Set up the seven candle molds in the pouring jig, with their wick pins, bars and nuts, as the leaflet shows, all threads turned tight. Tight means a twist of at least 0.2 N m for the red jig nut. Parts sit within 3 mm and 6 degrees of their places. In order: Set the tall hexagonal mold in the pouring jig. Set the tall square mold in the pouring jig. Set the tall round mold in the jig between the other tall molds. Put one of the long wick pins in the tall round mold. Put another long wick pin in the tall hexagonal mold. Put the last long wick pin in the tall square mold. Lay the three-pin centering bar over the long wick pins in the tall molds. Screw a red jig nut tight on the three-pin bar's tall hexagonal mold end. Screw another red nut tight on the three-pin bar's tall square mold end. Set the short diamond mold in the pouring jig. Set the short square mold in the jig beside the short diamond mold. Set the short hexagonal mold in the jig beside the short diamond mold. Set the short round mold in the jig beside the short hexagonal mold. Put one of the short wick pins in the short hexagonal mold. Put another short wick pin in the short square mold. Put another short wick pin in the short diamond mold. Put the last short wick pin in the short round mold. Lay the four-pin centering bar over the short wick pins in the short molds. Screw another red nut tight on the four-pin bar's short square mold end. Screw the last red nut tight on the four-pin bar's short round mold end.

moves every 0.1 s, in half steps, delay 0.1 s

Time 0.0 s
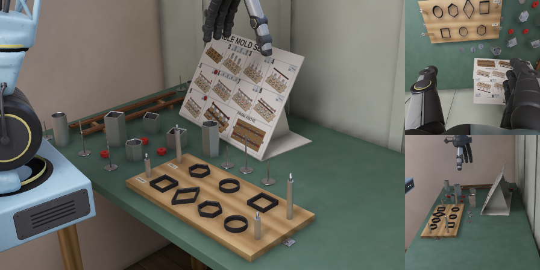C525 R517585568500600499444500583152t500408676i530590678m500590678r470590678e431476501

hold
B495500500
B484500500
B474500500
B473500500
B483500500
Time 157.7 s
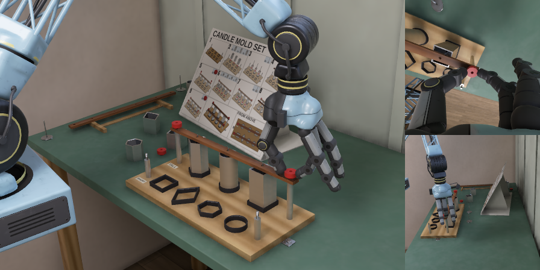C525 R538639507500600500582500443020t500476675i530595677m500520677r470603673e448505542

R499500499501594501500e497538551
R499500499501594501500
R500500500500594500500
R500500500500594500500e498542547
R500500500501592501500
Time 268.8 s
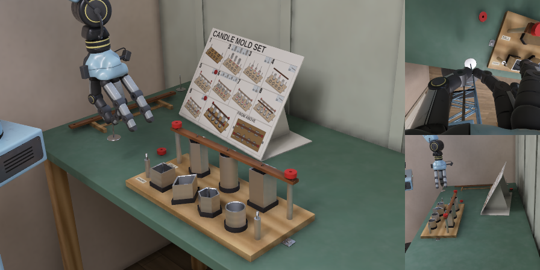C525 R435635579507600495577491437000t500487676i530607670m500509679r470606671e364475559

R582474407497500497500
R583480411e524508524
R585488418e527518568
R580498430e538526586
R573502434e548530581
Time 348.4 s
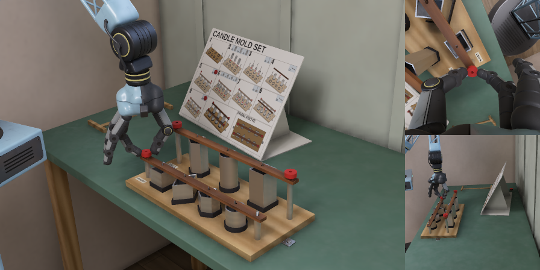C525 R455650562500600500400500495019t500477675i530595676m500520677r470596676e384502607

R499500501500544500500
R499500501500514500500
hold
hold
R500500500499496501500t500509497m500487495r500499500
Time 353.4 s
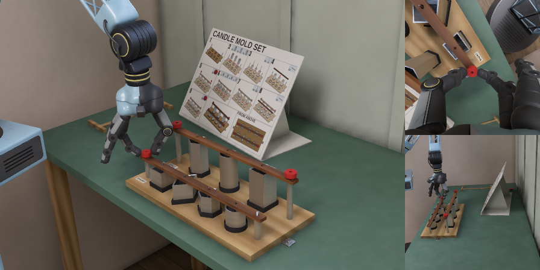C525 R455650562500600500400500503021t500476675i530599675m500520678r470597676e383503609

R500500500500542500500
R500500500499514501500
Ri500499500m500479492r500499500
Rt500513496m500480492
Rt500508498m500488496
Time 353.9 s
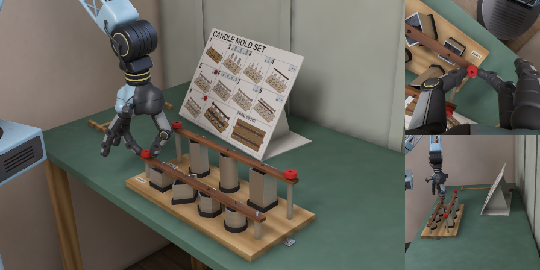C525 R455650562500600500405500530020t500476675i530598675m500520678r470596676e382509615

R499500499500496500500t500501500i500501500m500498500r500501500
Rt500499500m500501500
R499498499500494500500
R500498500500480500500t500500499m500500499
R500498500500446500500t500499499m500501499e506476473
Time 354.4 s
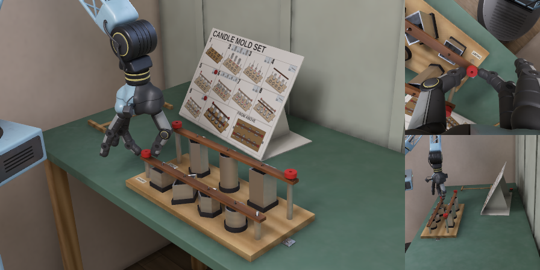C525 R455650562500600500403500525025t500474676i530599675m500522678r470597676e382508615

R501498499500418500500t500497500m500503500
R501500499500406500500t500497500m500504500
R500500500500404500500i500507496m500504500r500508496
R500500500501404499500t500499500i500514491r500516491
R500498500500404497500i500519487r500516490
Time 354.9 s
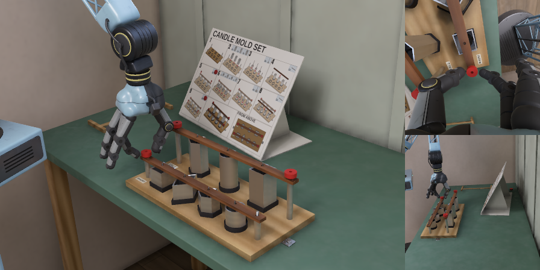C525 R455650562500600500413500451031t500471675i530602673m500526678r470601674e385499603

R501502499499404499500i500517488r500513491
R500504500499404499500i500512491r500511492
R501506501500406500500i500507494r500511491
R501504499500420500500
R500502500500456500500i500502498
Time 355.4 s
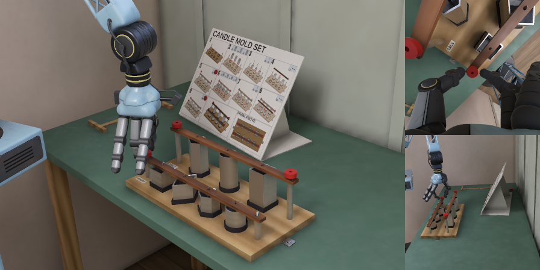C525 R455651562500600500482500402032t500471675i530622659m500527678r470622660e390489587

Ri500504496
R499498499500500500500r500501499
hold
R500500500
Rt500502500i500503497m500498500
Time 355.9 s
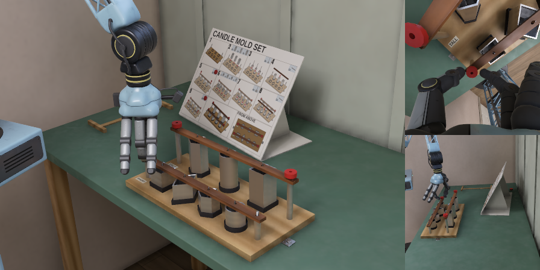C525 R455651561500600500494500400032t500471675i530622660m500527678r470625657e391488583

R500500500500502500500t500504500m500496500
R500500497500506500500e497504506
R500500497500506500500t500504500m500496500e498504509
R500500500500506500500t500499500m500496500e497504506
R500500500500506500500m500496500e500502503
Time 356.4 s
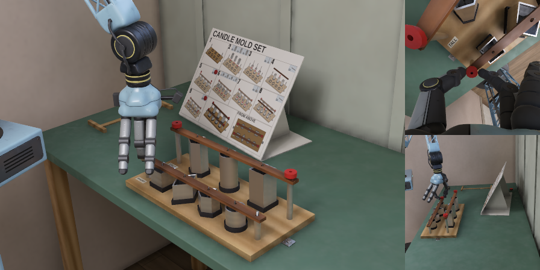C525 R455651561500600500491500400025t500474676i530621660m500522678r470625657e391488584

R501500499500506500500t500502500m500498500e500502503
R500500500500506500500t500511497i500501499m500487495r500496504e500502503
R500500500500516500500t500519494i500498502m500476490r500493506e498506509
R500500500500542500500t500521492i500494505m500471486r500493506
R500500500500564500500i500493506r500492506
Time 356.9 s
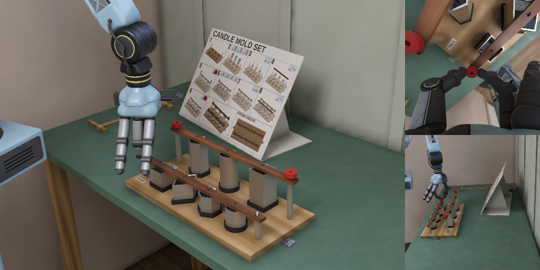C525 R455651561500600500479500402021t500475676i530619662m500519677r470620661e391489586

R500500500500574500500t500521492i500492506m500471487r500492506
R501500499500576500500i500494504r500492506
R500500500500574500500i500495503r500492505
R500500500500574500500i500495503r500492505e486532552
R500500500501576501500i500494503r500493504
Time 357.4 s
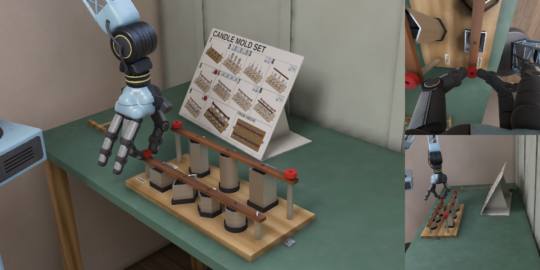C525 R455651561500600500423500436019t500477675i530608670m500519677r470608670e387495596

R500500500501564501500i500494504r500493504
R500500500500536500500i500494503r500494503
hold
Rr500496502
Ri500497501r500496502
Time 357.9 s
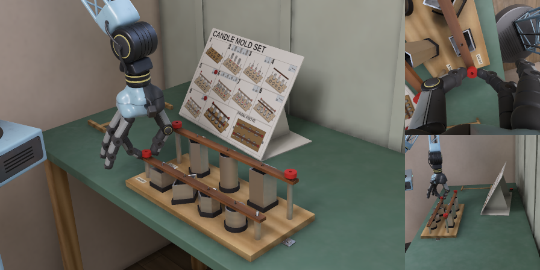C525 R455651561500600500405500467019t500477675i530600674m500519677r470599674e385500605

R500500500500510500500i500496502
R500500500500530500500
R500500500500540500500i500497501r500498500
R499500501500526500500
hold
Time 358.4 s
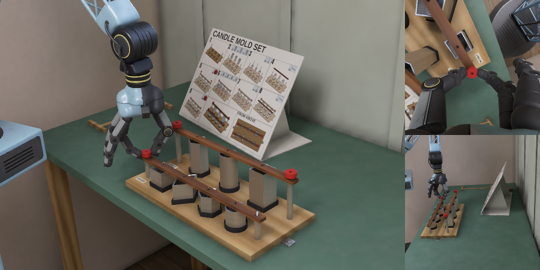C525 R455651562500600500401500485019t500477675i530595676m500519677r470595676e385502607

hold
Rt500519493m500473488
R500498500t500509497m500486495
R500494500t500499500m500499500
R500492500m500501500
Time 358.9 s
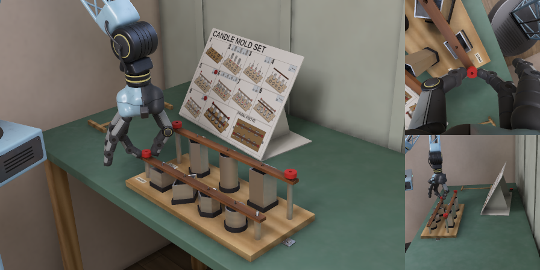C525 R455651562500600500401500486020t500476675i530595676m500519677r470594676e384503608

R500492500
R500494500t500500499m500500499
Rt500499500i500502499m500501500r500502499
Rt500496500m500504500
hold
Ri500509496m500504500r500509496
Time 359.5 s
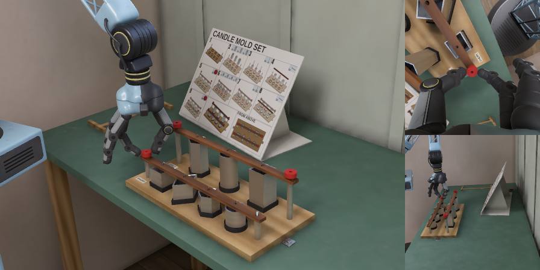C525 R455650562500600500401500487025t500474675i530596676m500522678r470596675e383502608

R500500500500484500500t500499500i500518490r500518490
R499500499500450500500i500519488r500520488e508478470
R500500497501420499500i500516489r500517488
R503500497501410499500i500512491r500511492
R501500499500408500500i500508494r500507494
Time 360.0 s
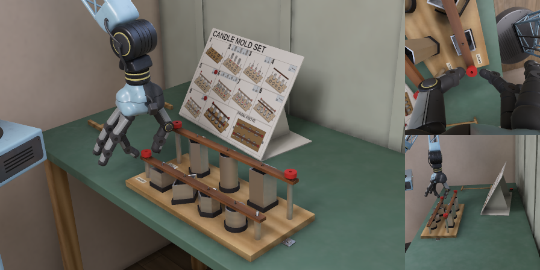C525 R455650561500600500410500456032t500471676i530616664m500526678r470616663e385498602

R500504500499410499500i500504496r500504497
R500506500499410499500i500502498r500502498
R501506499499410499500i500501499r500501499
R501504501500426500500e515482462
R500500500500462500500i500504496r500501499
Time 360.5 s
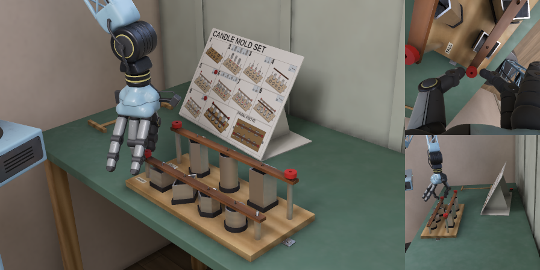C525 R455651561500600500473500404032t500471676i530621660m500526678r470624658e390489587

R500500500500490500500
hold
Ri500503497
Rt500502500i500503497m500498500
R499498501500504500500t500504500m500496500
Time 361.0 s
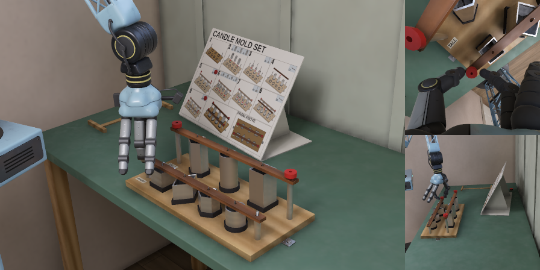C525 R455651561500600500490500401032t500471676i530621660m500526678r470625657e391488585

R499500501500506500500
R500500500500506500500t500504500m500496500
R500500500500506500500t500499500m500496500
R500500500500506500500m500496500
R500500500500506500500t500506498i500503497m500491497r500498502
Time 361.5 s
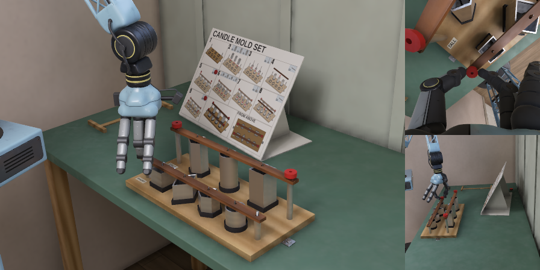C525 R455651562500600500486500401025t500474676i530621661m500522678r470625657e391489585

R500500500t500515495i500499500m500481492r500494505
R500500500500516500500t500522492i500496503m500470486r500493506
R500500500500540500500i500494505r500492506
R500498500500556500500i500495504r500492506
R500498500500562500500i500497502r500492506
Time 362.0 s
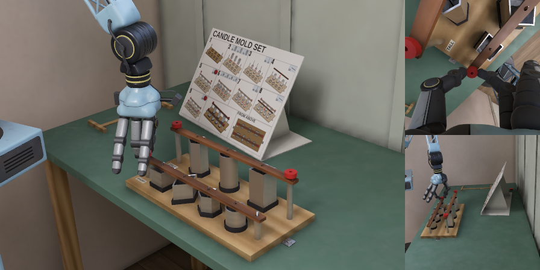C525 R455651562500600500470500404020t500476675i530613667m500519677r470618663e390490588

R500500500500552500500i500497502r500492505
R500500500500528500500r500492505
Ri500497502r500492505
Rr500492505
Rr500492504
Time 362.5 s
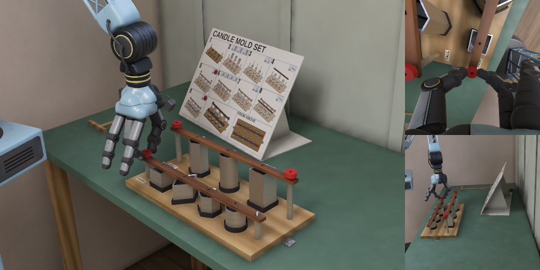C525 R455651562500600500440500420019t500477675i530609670m500519677r470606671e388493594

R500500500501512499500r500493503
R500500500503532500500e494512522
R500500500501540501500r500496502
R500500500
R500500500500510500500
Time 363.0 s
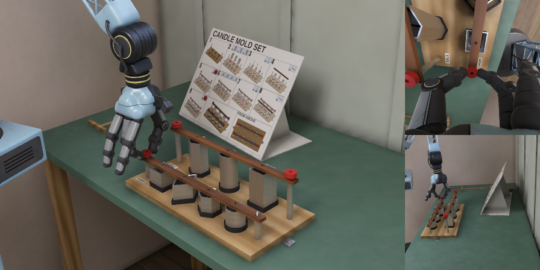C525 R455651562500600500427500431019t500477675i530607671m500519677r470596675e387495597

hold
hold
R500496500t500511496m500484494
R500494500t500501500m500498500
R500492500t500499500m500501500
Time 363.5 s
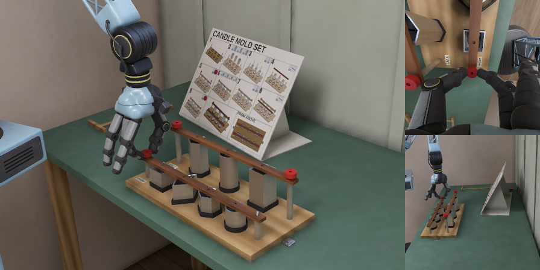C525 R455651562500600500425500434020t500477675i530607671m500519677r470594677e387496598

R499490499
Rt500499499m500500499
R500498500500500500500
Rt500496500m500503500
hold
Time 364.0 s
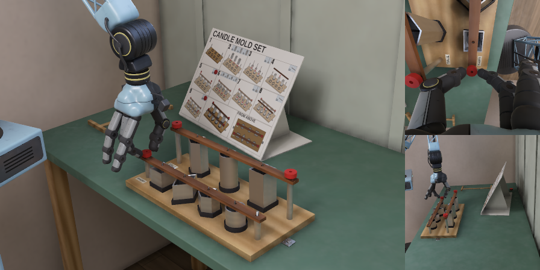C525 R455650561500600500425500434024t500474675i530607671m500521677r470594677e386495597

R500500500500496500500t500499500m500501500
R500504500500472500500t500499500i500508494m500503500r500515492
R501506499500448500500i500513490r500517491
R503506497500436500500i500514489r500520488
R500506500500438500500i500510492m500502501r500516489
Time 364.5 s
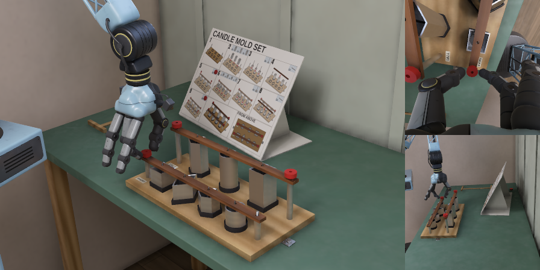C525 R455651561500600500439500421030t500472675i530613666m500525677r470605671e388493594

R500504500499460499500t500499501i500506495r500513490
R500500500r500508493
Ri500502498
Rr500502498
Rt500502500m500498500r500502499
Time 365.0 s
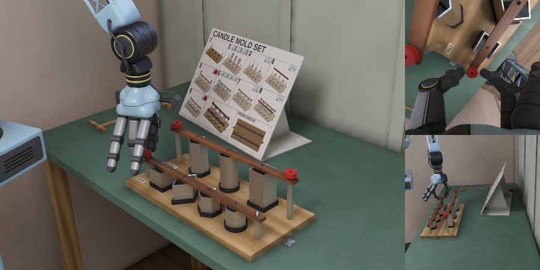C525 R455651561500600500465500406033t500470676i530624658m500527678r470623658e389491589

R499500501501502501500t500506500m500494500
R496500502501504501500
R497500500500506500500t500506500m500494500
R500500500500506500500t500501500m500494500
R500500500500506500500t500502499m500498499
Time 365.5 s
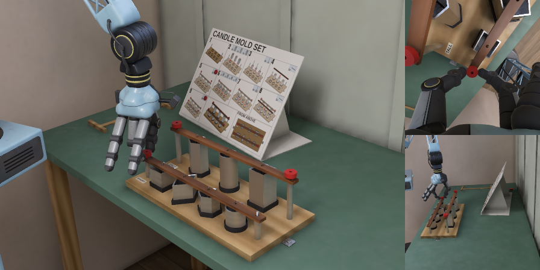C525 R455651562500600500462500408024t500475677i530624657m500522679r470625657e389491589

R500500500500506500500t500509497i500497503m500487495r500497502
R500500500500506500500t500517493i500493506m500476489r500494505
R500500500500508500500t500523491i500493506m500469485r500493506
R500500500500528500500t500521491i500492506r500492506
R500498500500550500500i500492506r500492506
